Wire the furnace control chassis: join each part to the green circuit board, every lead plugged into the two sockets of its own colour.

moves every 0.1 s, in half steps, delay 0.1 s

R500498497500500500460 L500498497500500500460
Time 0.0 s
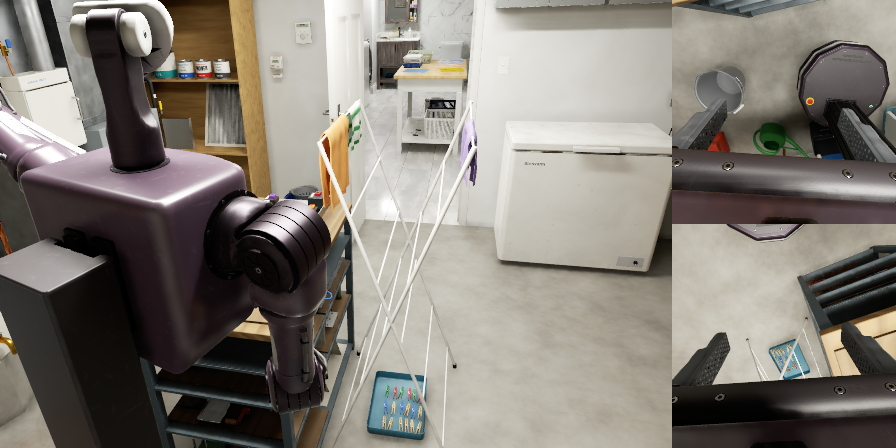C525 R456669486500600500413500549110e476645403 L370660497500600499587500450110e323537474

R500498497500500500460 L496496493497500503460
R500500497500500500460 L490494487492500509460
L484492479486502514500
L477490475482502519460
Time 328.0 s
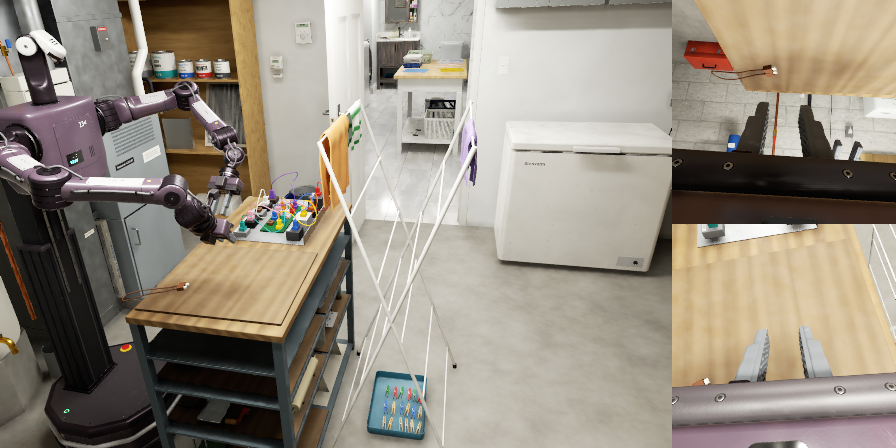C525 R410664574522571567595499469029e318598523 L390664623477571434595501468029e349579716

hold
hold
hold
R492494503503512508500
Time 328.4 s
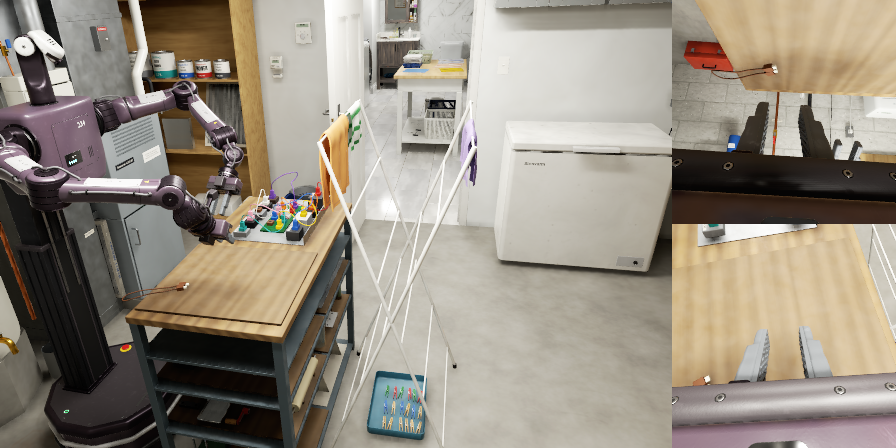C525 R409664573523571567595499469029e318598523 L389664622477571434595501468029e349579716

R484490502504528518500
R476494502506540525500
R475500503509546531500
R475504503510548532500
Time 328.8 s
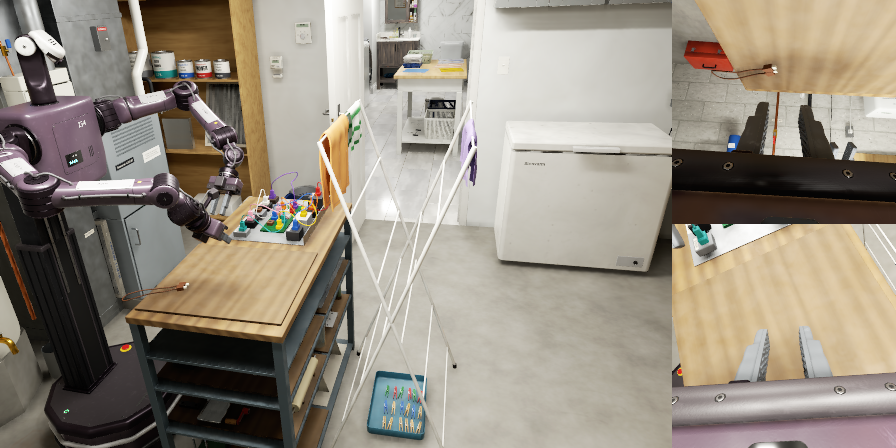C525 R406663574526573563584514448029e314601519 L389664623477571434595501468029e349579716

R476504504510550532500
R476506504510550532500
R476508504510550532500
R476508504512550531500 L497498500
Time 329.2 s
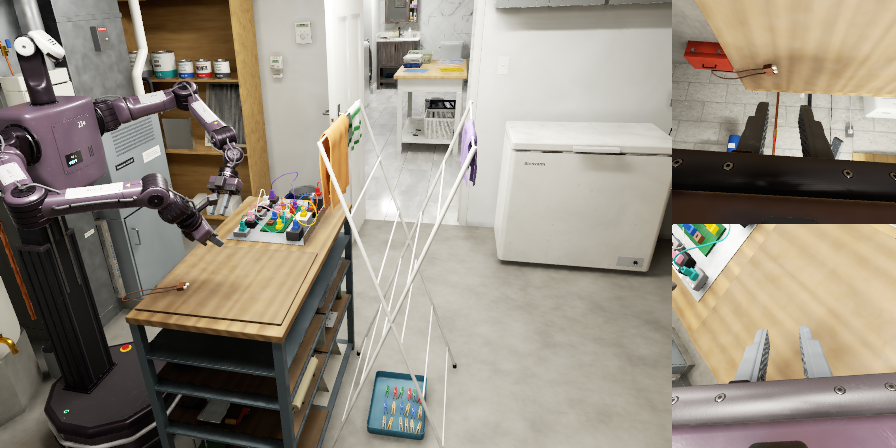C525 R401664574531576558553537424029e308606515 L389664623477571434595501468029e349579716

R476508504513550530500
R476508504513552530500
R476508507513552530500
R476510504514552528500
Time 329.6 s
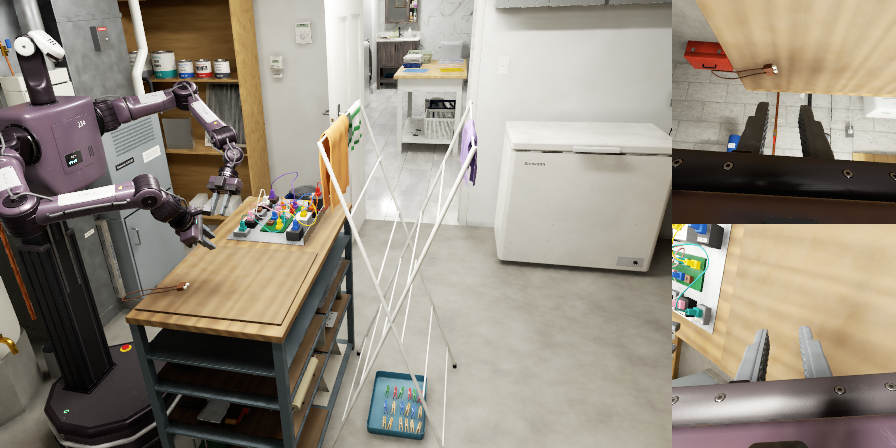C525 R397666575535578552511552415029e303610512 L389664622477571434595501468029e349579716

R476510504514552528500
R477510506514552525500
R477510506514552525500
R476510504514554525500
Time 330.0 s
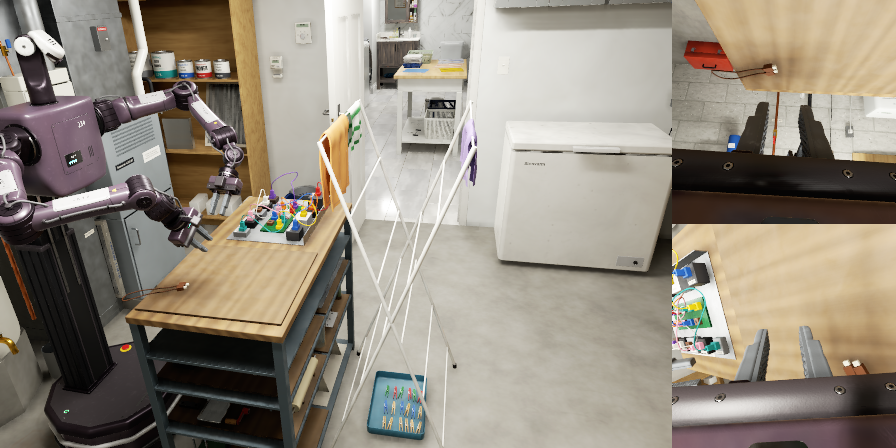C525 R391669576538581545461558428029e299615511 L389664623477571434595501468029e349579716

R477510503516554524500
R476512504516554524500
R477512506516554524500
R477512506516554521500
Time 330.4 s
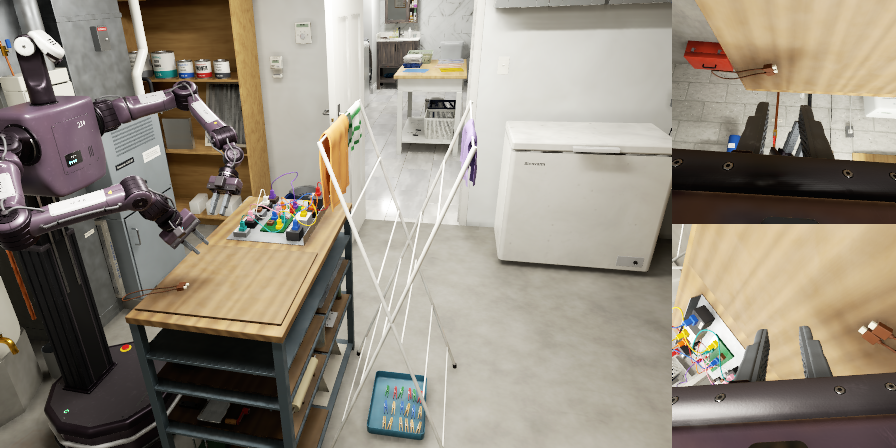C525 R387672577540583539430555454029e297618511 L389664623477571434595501468029e349579716

R476512504514554520500
R477512503514554520500
R479512504517554520500
R477514506517556520500
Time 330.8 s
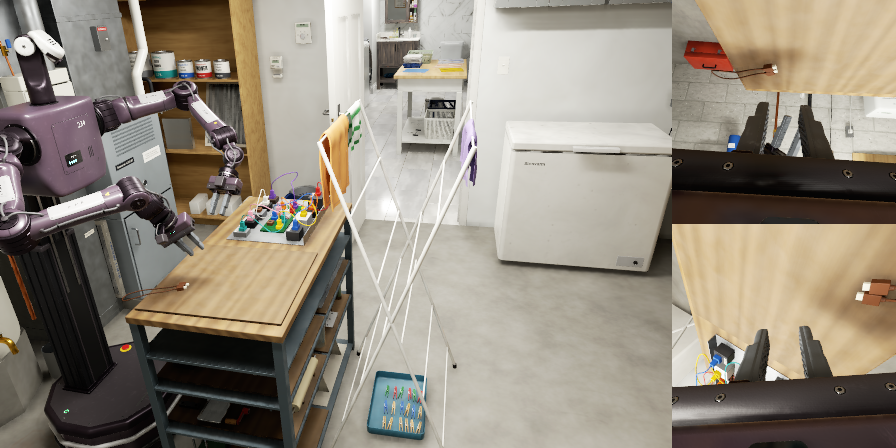C525 R383675578541586532411545493029e295622512 L389664623477571434595501468029e349579716

R477514506516556518500
R477514506516556515500
R477516506516556515500
R477516506514556514500
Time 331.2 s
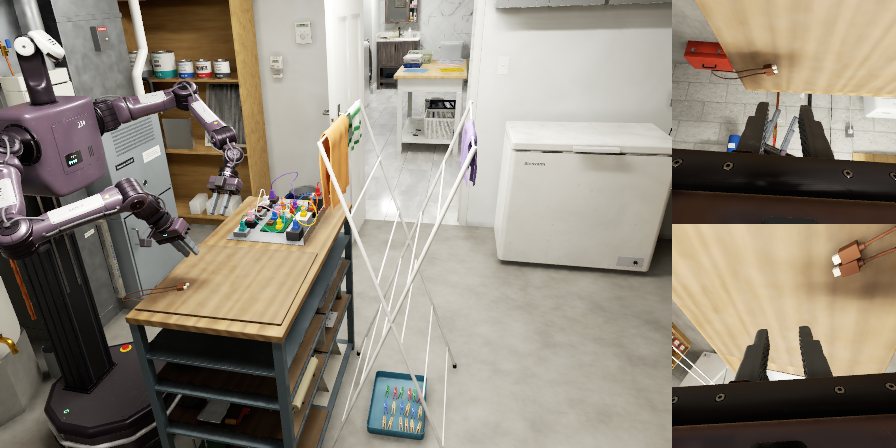C525 R378678579541588524414529541029e293627514 L389664623477571434595501468029e349579716

R477518503514556514500
R479518504516558513500
R479520504516558513500
R479522504516558510500
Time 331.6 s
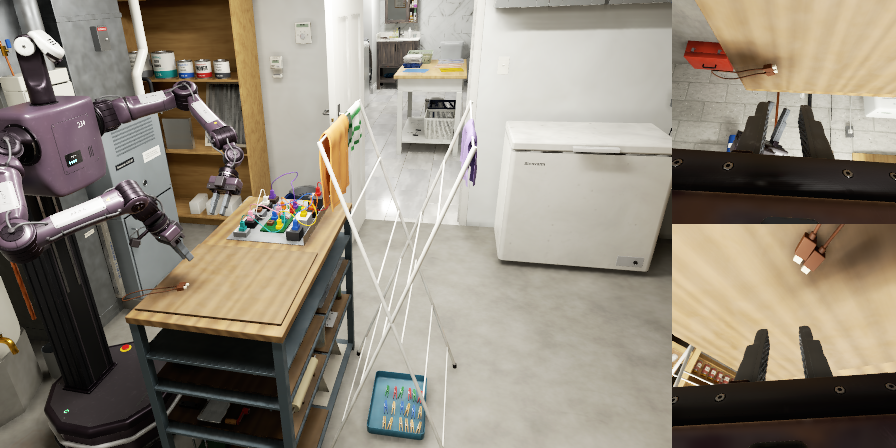C525 R373683580541590516438515577029e292632517 L389664623477571434595501468029e349579716

R477526506514558508500
R477532506513556510500
R482534504511550508500e500518517
R486538503509538506500
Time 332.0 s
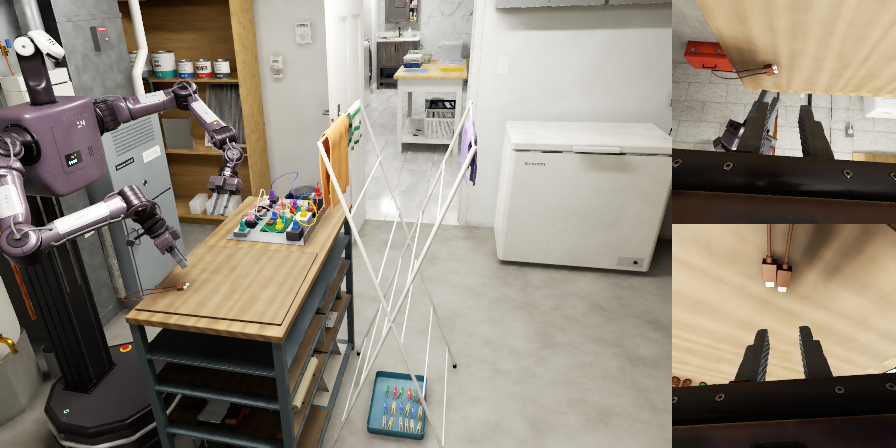C525 R369690581539592508474503597029e291636521 L389664623477571434595501468029e349579716

R489538500506526503500
R493524501
R497506500500504500500
hold
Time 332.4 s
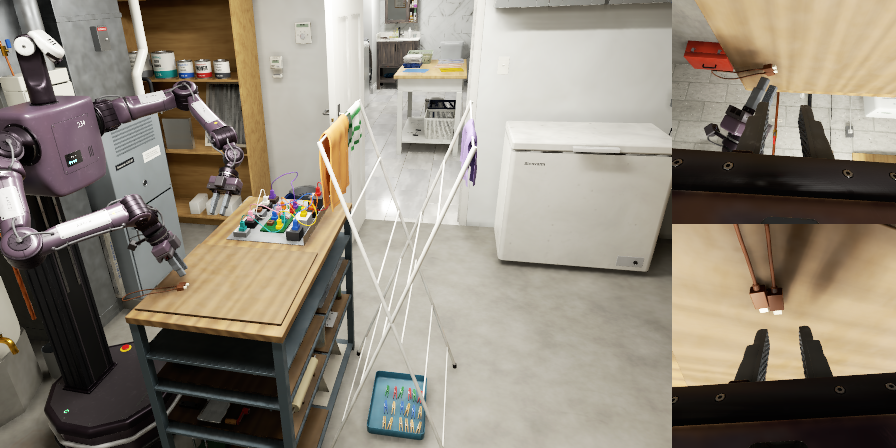C525 R368695581539592505486500599029e289639522 L389664623477571434595501468029e349579716

hold
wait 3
R497498497
hold
R499500499
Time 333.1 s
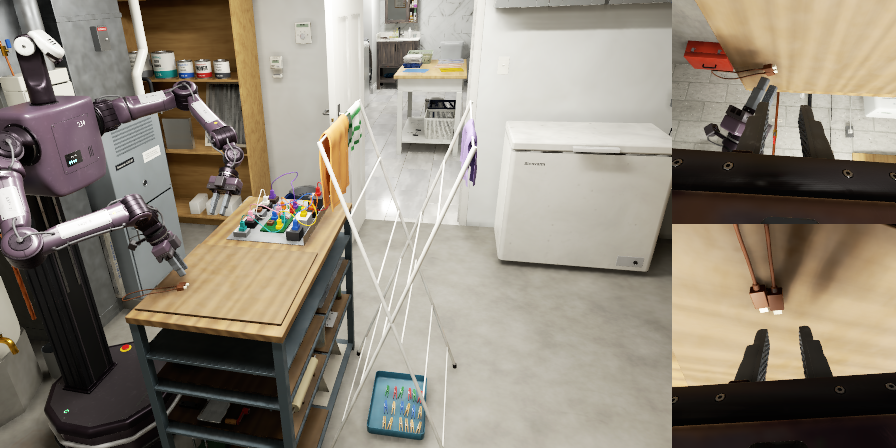C525 R368695581539592505486501599029e290639522 L389664623477571434595501468029e349579716

hold
hold
R503508497500500508489
R507520496500500517500
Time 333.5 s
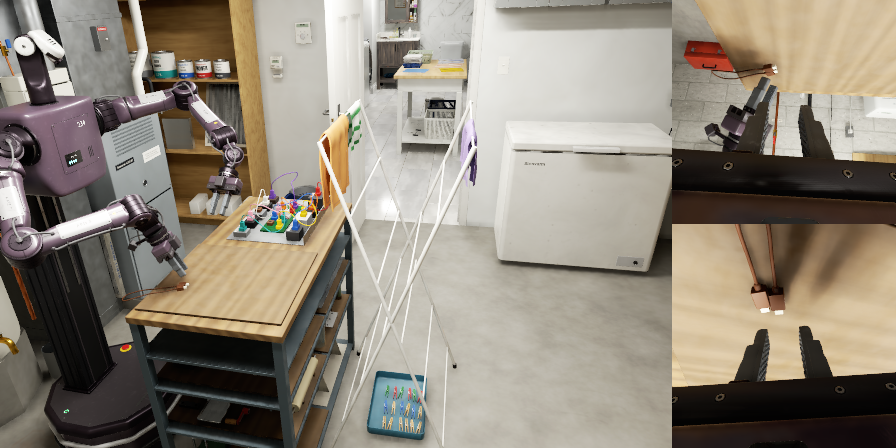C525 R368696581538592505486501599029e291639523 L389664623477571434595501468029e349579716

R510526496499498518500
R508528497499498516500
R506528497499500510500
R504526499
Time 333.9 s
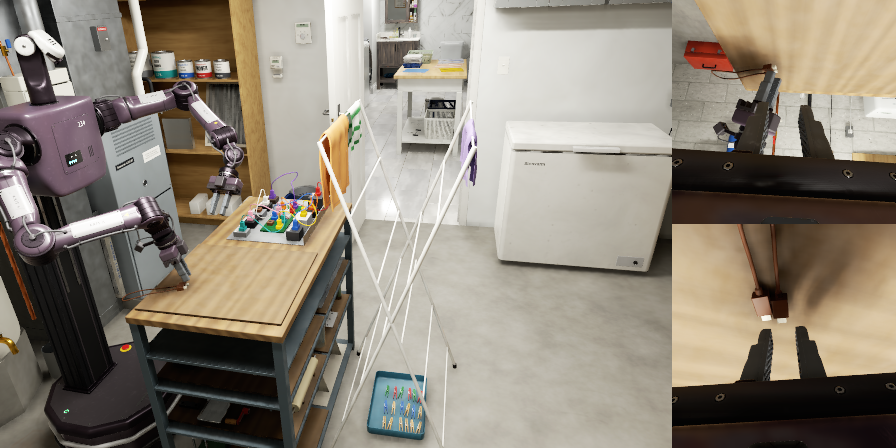C525 R371701580527596504485500599018e296639528 L389664623477571434595501468029e350579716

R501520499500500503500
R500514500
hold
hold
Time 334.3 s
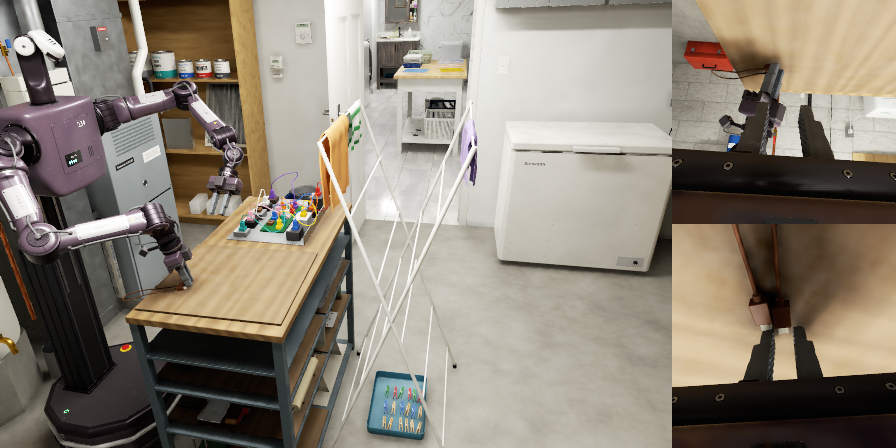C525 R372706580524597504485499599018e297639529 L389664623477571434595501468029e349579716

hold
R497498500500500497482
hold
R499500499500500500500
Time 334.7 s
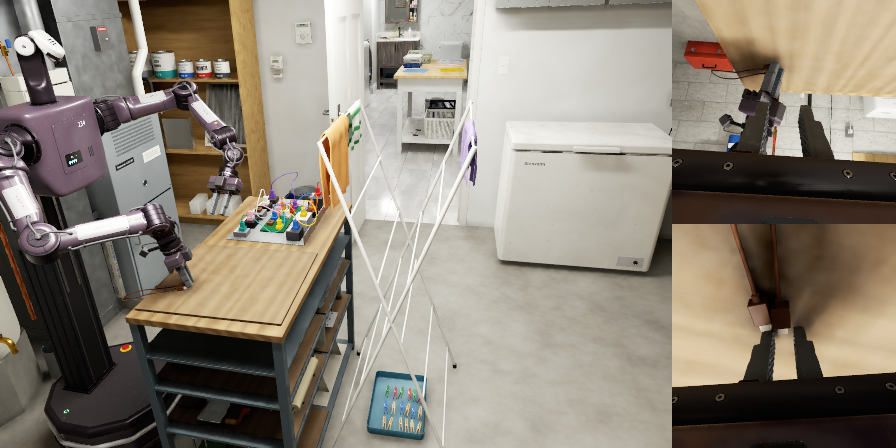C525 R372706580525597504485500599018e297639529 L389664623477571434595501468029e349579716

hold
hold
hold
R499494501
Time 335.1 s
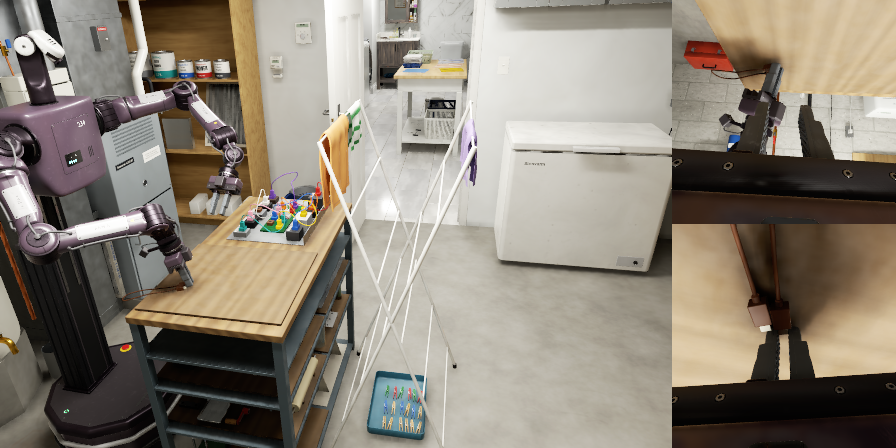C525 R372706580524597504485499599009e297639529 L389664623477571434595501468029e349579716

R500484508
R506480520
R512486534
R513494541
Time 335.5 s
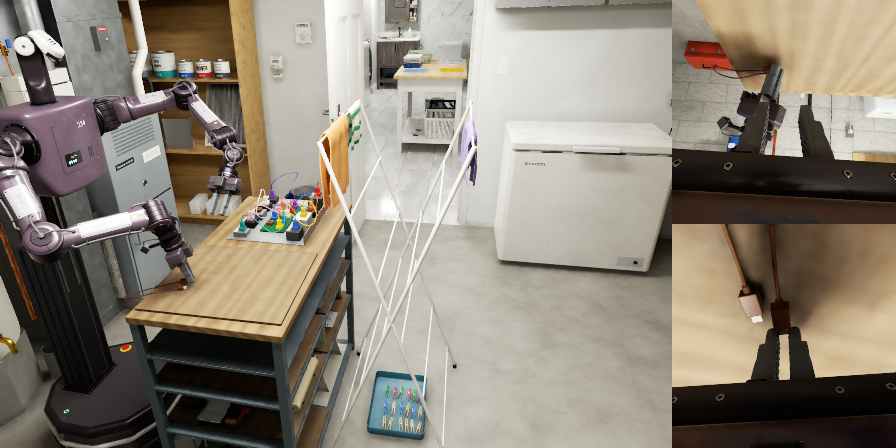C525 R373704583525597504486499599009e299639531 L389664623477571434595501468029e349579716

R513502538
R509510528
R503514517
R500512506500500500510
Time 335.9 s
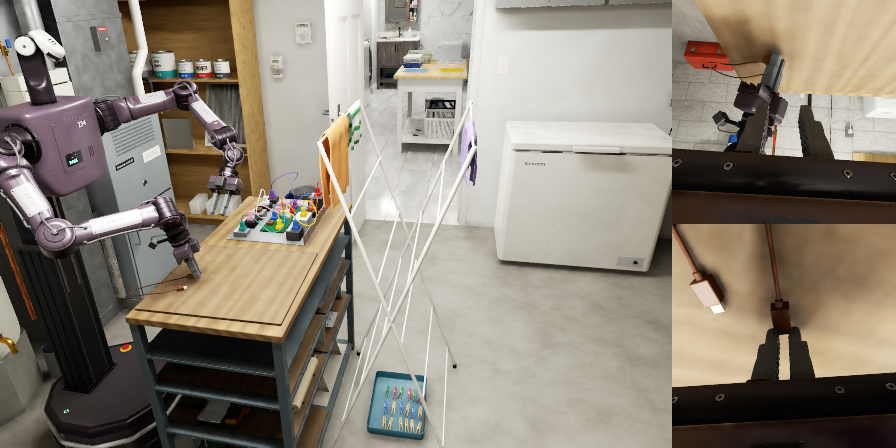C525 R376705591524597504485500599009e303640537 L389664623477571434595501468029e349579716

R497506500500500500509
hold
hold
R496486499
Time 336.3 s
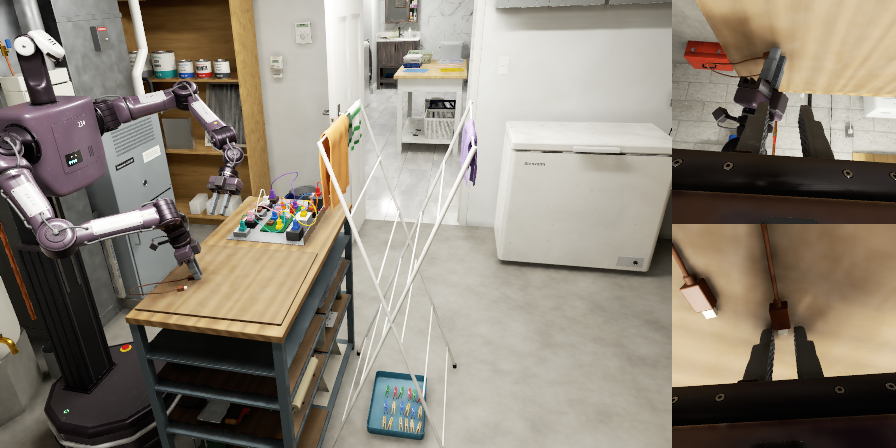C525 R376706591524597504485500599019e303640538 L389664623477571434595501468029e349579716

R494466497e511486494
R491452497e520474486
R489450497e522468483
R489462497e517476489
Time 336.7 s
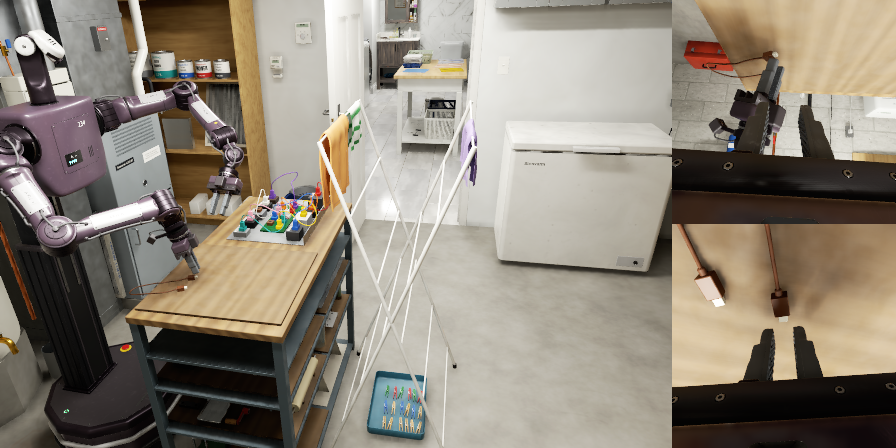C525 R374698591525597504485500599018e306636535 L389664623477571434595501468029e349579716

R493480499e510488496
hold
hold
hold
R496490493496486493511e501486484 L494494494504486504500
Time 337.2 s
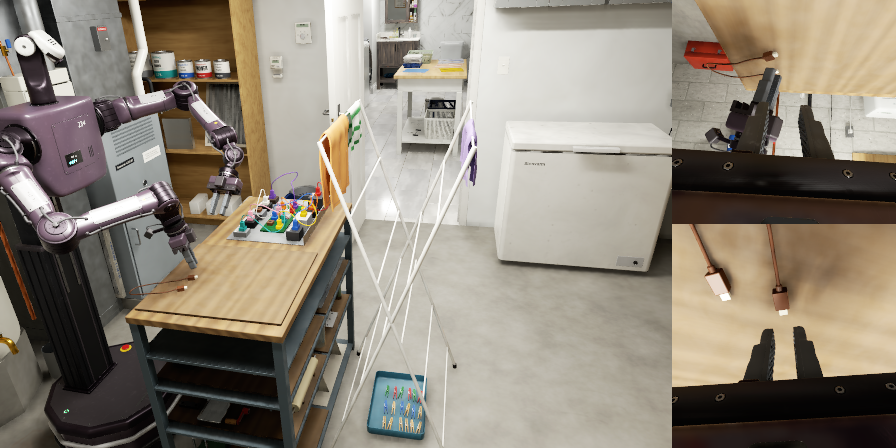C525 R374695591524597504486500599018e307634534 L389664623477571434595501468029e349579716

R496482484490470487500 L491492492507468510500
R496480479486458486500 L487494487507456515500
R493484476481450485500 L486502486507448518500
R494486475477448483500 L486506486507444521500
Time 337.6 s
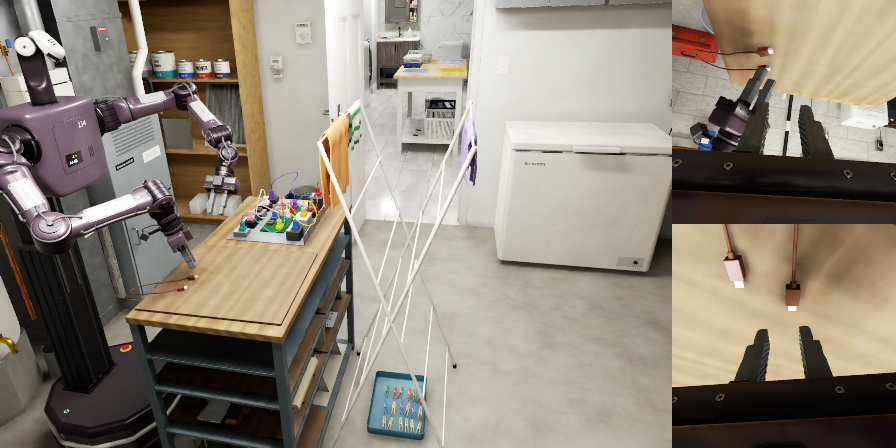C525 R374693588531595503467508594029e306632529 L388663621486573433599509489029e347581720

R495488473477448483500 L489506486504444521500
R495488473476448485500 L489506486503444523500
R495488473473450485500 L487506485502444524500
R494490475470450488500 L486508486499444524500e499512504
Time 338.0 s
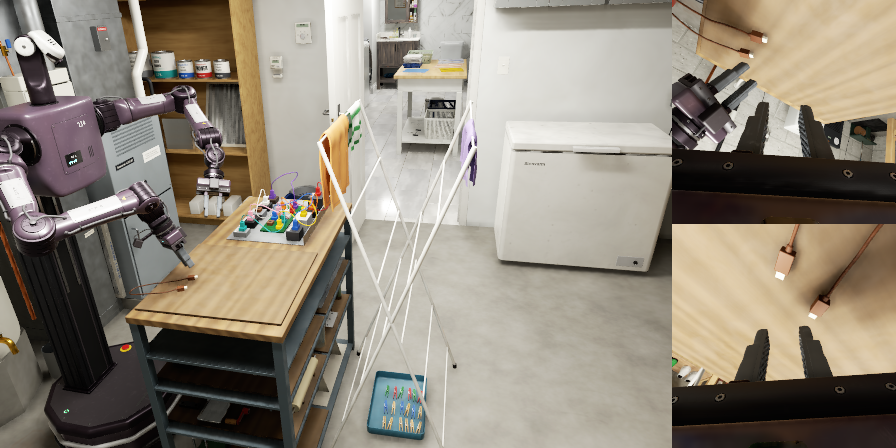C525 R373690583542591501435529571029e300628520 L386665618503574433592525531029e345585724

R494490475470450490500 L486508486497444523500e501512499
R494490475470450490500 L487508485496444524500
R494490475469452489500 L487508485493444524500
R494490475467452490500 L486508486490444524500
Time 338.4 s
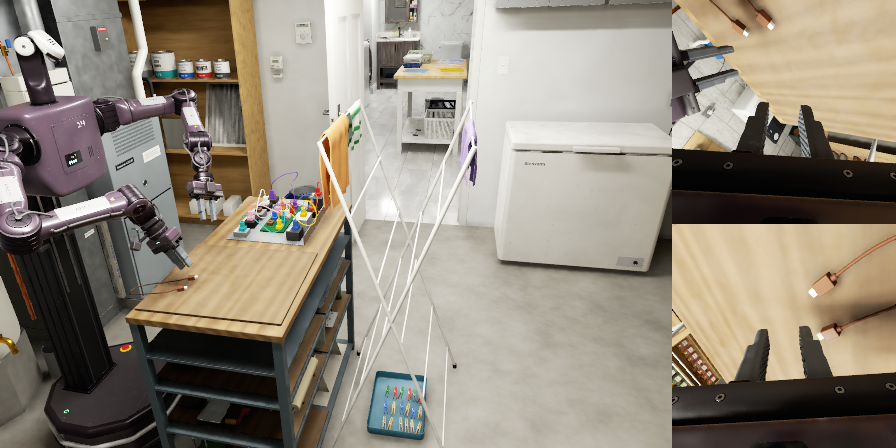C525 R372688576551586499418549528029e295621512 L383667614519575437560542568029e344589725

R494490475466452492500 L487508487490444524500
R494490475465454493500e490468479 L487508487490446524500e511512483
R494492475466454495500e491466480 L487508485489446523500e510512482
R496490476465454496500 L489510486486444523500e513518479
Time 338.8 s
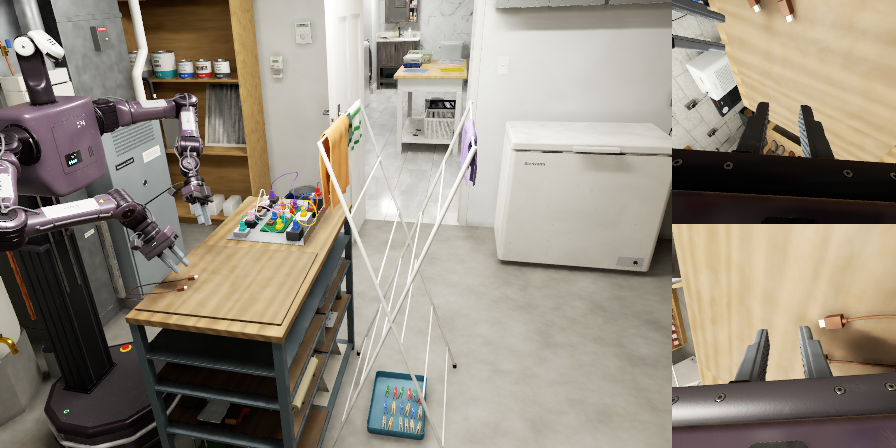C525 R372686571557582496418556490029e293616508 L381669612530575440525554580029e345592723

R496490476463456495500 L486510486483446523500
R494490477462456496500 L487508487482446521500
R493492476462456499500 L486508489483446520500
R494492477462456499500 L487508487482446521500
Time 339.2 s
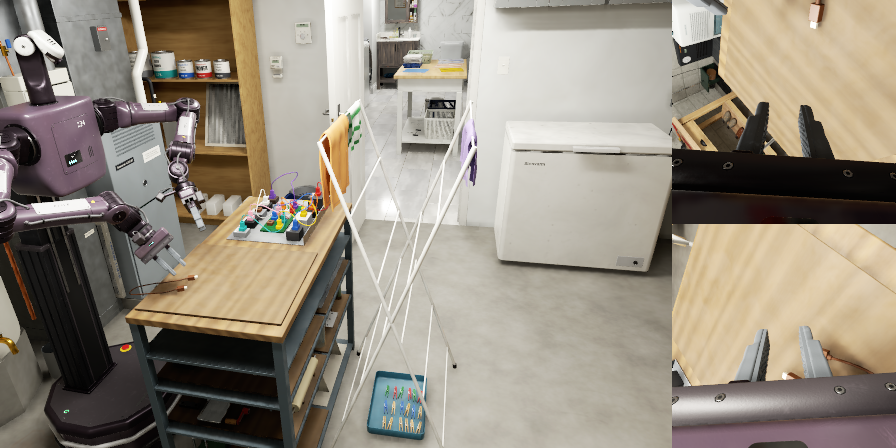C525 R371684565562579494433548444029e289608503 L379671608542574447477565572029e348598718

R496492476462456499500 L487510487480446520500
R496490476462458499500 L487510487479446519500e512528465
R494490475460458500500 L487510487479446519500
R493490476459458502500 L487510487478446517500
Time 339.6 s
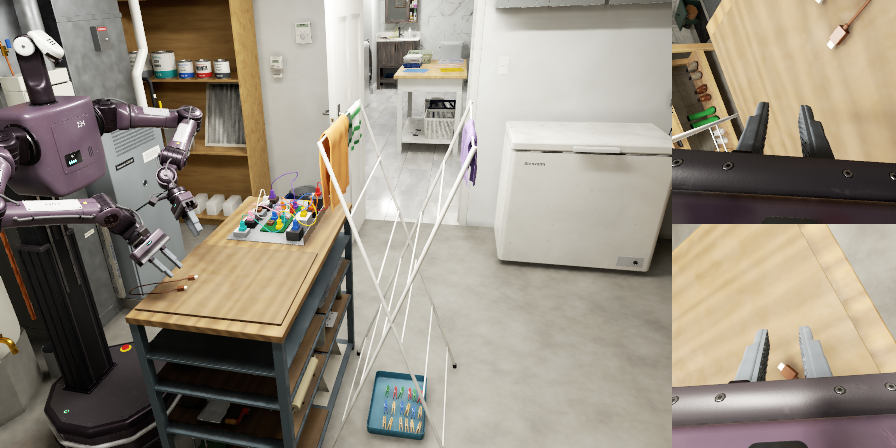C525 R370683561564576492453531417029e287605501 L376673606550573454446568549029e350603713

R494492477459458502500 L487510487475446517500
R496492479459460505500 L487510487473446516500
R496490479459460505500 L487510487475446514500
R494492477459458505500e494474494 L487510487475446514500
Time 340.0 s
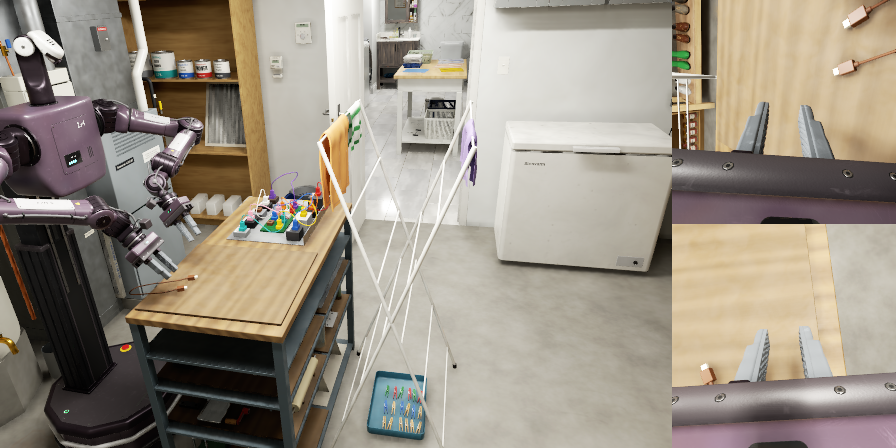C525 R369681555566574489486498401029e283599499 L374676602559572464424564503029e350617703

R493492476458460506500 L486510489473448513500
R496490476459460507500 L486512489473448510500
R496492479458460509500 L486512489472446509500
R496492479458460509500 L486512489470446507500
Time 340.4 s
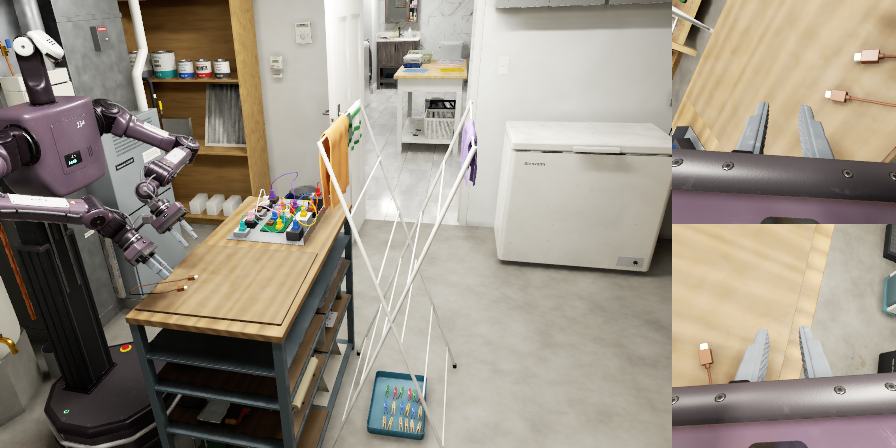C525 R369679550567573487514471405029e282595498 L372678599564572473424555466029e345629697

R494492477459460510500 L487512487470446507500
R494492477459460510500 L487512487472448506500
R496492479459460513500 L486514489472448503500
R494494477459460513500 L487514490470448502500
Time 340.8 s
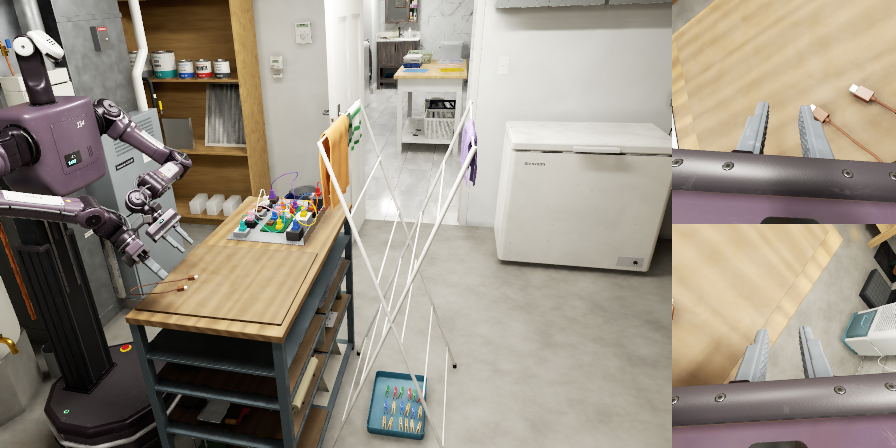C525 R368678544567573484543446428029e280592497 L369682596569571485444539427029e337641690

R494492477459460513500 L487516490470446502500
R496494479459460516500 L487518487472446500500
R496494479461460517500 L487520487472448497500
R494496480462462519500e513480504 L487526490473450496500
